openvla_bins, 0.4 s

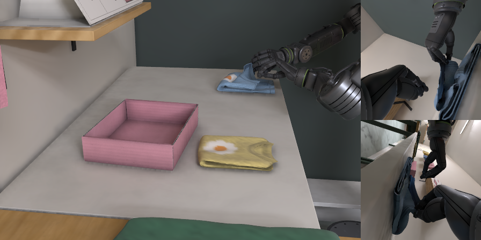R 260 -181 1482, -92 33 20, -21 -1 -98, 0, tips 13 32 105, 18 44 106, 5 45 107, -11 38 102, -23 40 91. L 266 -146 1374, -88 33 35, 30 94 -13, 0, tips 12 -45 101, 20 -40 105, 3 -40 105, -11 -42 102, -23 -43 92. Base. Camera 429, -1 -93 -37

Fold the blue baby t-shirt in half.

128 129 128 128 128 129 0 128 128 128 128 128 128 128 128 128 128 128 128 128 128 128 128 128 128 128 128 129 0 126 130 128 129 127 128 128 127 129 128 128 128 128 128 128 128 128 128
